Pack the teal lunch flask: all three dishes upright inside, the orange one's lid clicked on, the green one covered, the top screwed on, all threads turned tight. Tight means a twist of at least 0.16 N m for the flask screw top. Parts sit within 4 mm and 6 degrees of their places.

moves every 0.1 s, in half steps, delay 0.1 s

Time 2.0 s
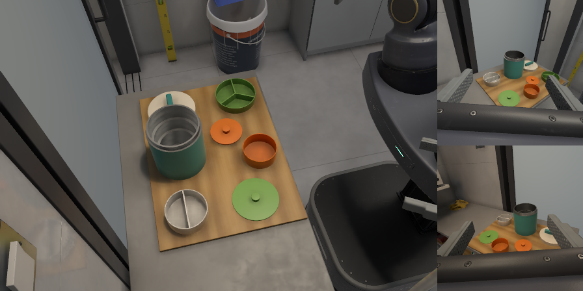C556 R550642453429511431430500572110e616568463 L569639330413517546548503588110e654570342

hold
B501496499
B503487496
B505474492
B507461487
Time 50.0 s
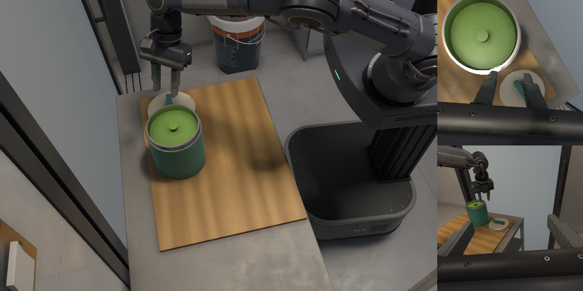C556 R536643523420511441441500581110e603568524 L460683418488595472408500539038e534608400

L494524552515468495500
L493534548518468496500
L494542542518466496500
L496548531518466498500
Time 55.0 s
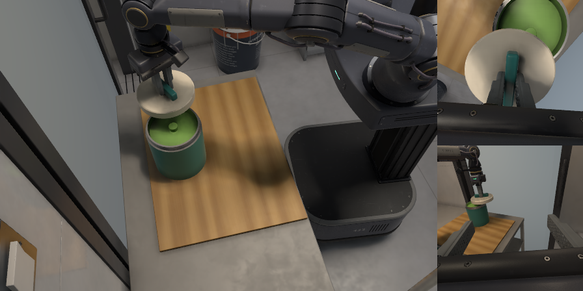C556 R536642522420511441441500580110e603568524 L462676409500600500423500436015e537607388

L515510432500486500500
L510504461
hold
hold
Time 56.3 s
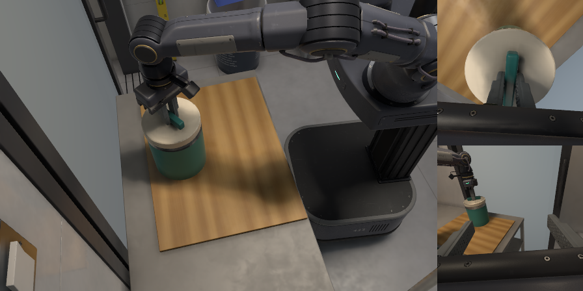C556 R536642522420511441441500580110e603568524 L465682395500600500430500429015e540607381

L502518500
L502522500
L502522500498524502500
L502522502498568502500
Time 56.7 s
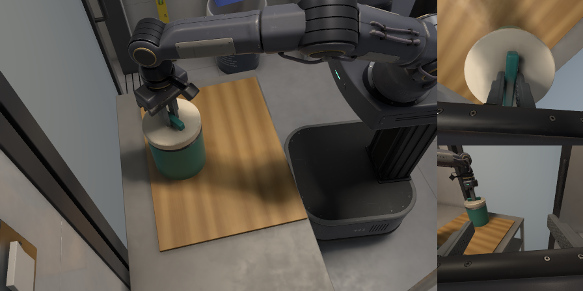C556 R536642523420511441441500581110e603568524 L465683395501600501429501430015e539608381

L502512500500602502500
L506506499500614498500
L504506499500614500500
L504506499498614500500
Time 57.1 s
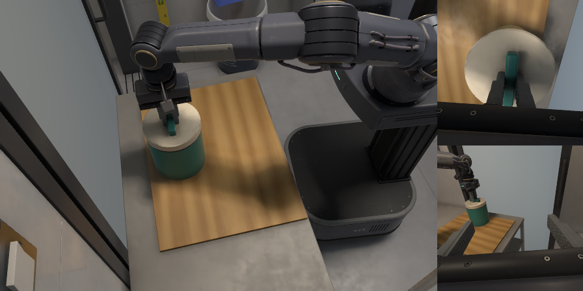C556 R536643522420511441441500580110e603568524 L464685395500600500400500494015e540611378

L504506499498614500500
L504506499500612500500
L504506499500614500500
L504506499500614500500
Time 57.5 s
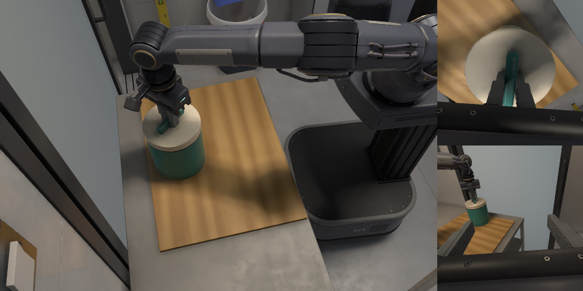C556 R536643522420511441441500580110e603568524 L464685395500600500428500569015e539614375

L504506499500616500500
L504504499500614500500
L504504499500612500500
L506504499500614500500
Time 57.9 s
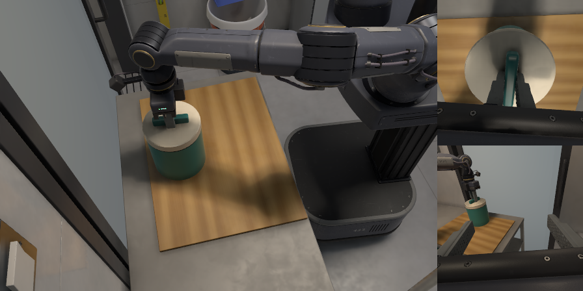C556 R536643522420511441441500580110e603568524 L464685395500600500514500599015e539617372

L506504499500612500500
L504504499500612500500
L504504499500612500500
L504504499500612500500
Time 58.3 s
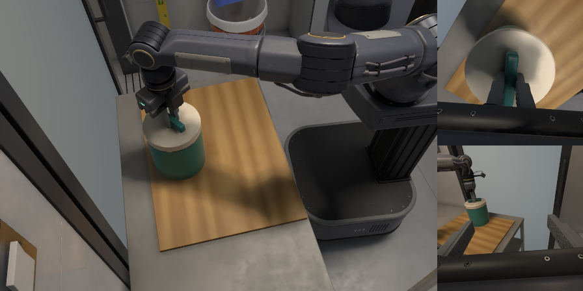C556 R536642522420511441441500580110e603568524 L464685395500600500576500565015e538619371

L504504499500614500500
L504504497502612500500
L504502497502610500500
L504502497502612500500
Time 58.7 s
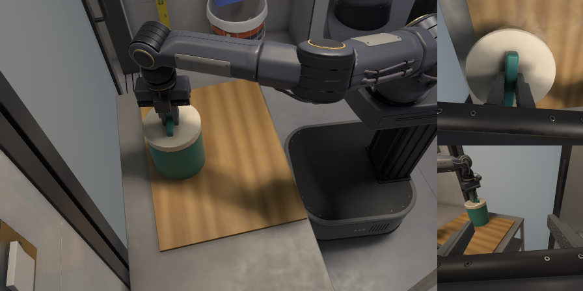C556 R536642522420511441441500580110e603568524 L464685395500600500599500488015e538622369

L504502499502614500500
L504502499502614500500
L504502499502588500500
L504502499502544500500
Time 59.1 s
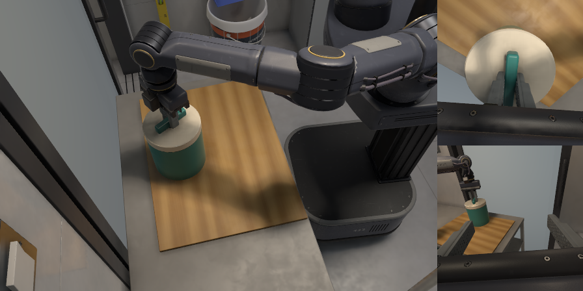C556 R536642522420511441441500580110e603568524 L464685395500600500560500420015e538625368

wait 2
L504498499502500500540
L504496499502500500540
L504496499500500500540
L504496499500492500540
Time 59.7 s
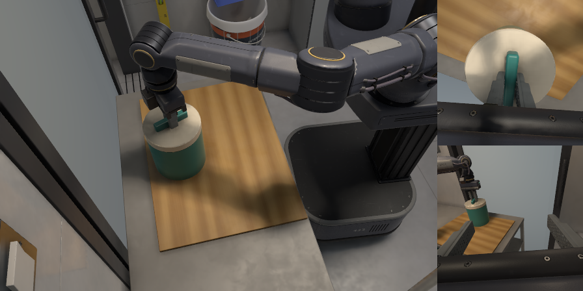C556 R536643522420511441441500580110e603568524 L465685395500600500551500414015e538625367

L504496499502456500540
L502498500502418500540
L500498500500398500540
L500498502500394500540
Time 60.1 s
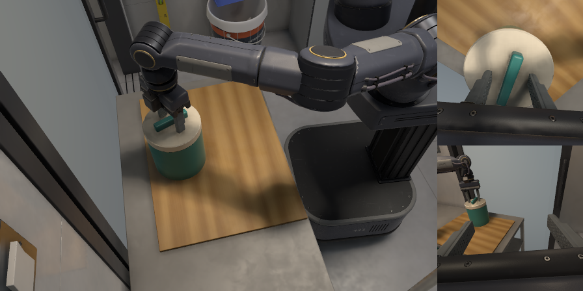C556 R536642522420511441441500580110e603568524 L465685395500600500575500434059e538624368

L502498502500392500530
L502498500500392500500
L502498500500394500500
L502498500500394500500
